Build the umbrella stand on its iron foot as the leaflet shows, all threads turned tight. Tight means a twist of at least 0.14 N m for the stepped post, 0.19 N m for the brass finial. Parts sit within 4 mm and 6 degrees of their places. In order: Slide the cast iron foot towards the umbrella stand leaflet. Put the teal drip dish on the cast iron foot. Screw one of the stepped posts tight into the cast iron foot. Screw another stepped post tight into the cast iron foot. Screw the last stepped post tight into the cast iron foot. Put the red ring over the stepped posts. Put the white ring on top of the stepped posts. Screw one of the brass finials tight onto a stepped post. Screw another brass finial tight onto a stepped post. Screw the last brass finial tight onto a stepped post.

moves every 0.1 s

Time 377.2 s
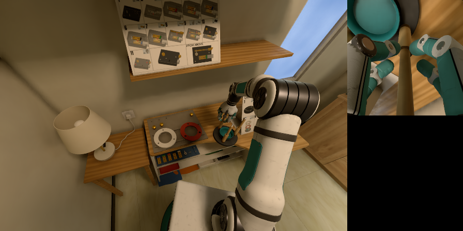C549 R588667393500600500485500599031t500477647i522493647m514519647r487519646l478493647e566550309

R500499499500448500500
R500499499500447500500
R500499499500447500500
R501499499500447500500
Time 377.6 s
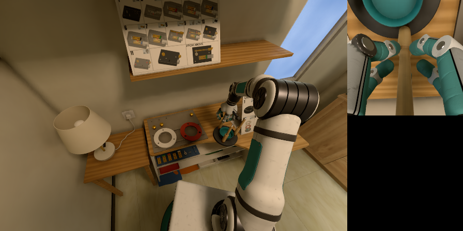C549 R588667393500600500419500559031t500477647i522493647m514519647r487519646l478493647e566550309

R501499499500448500500
R501499499500448500500
R500500498500447500500
R500499498501447500500t500504500i497501500m498497500r501497500l503501500
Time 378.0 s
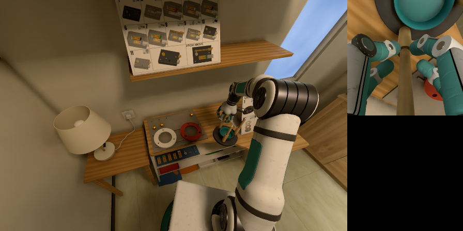C549 R588667392500600499401500483031t500477647i522493647m514519647r487519647l478493647e566550309

R500499499501447500500t500505500i495502500m496496500r502496500l505502500
R501499499500448500500t500505500i495502500m496495500r503496500
R501499499500448500500t500505500i495502500m496495500r503496500l505502500
R500499499501454500500t500505500i495502500m497495500r503496500l505502500
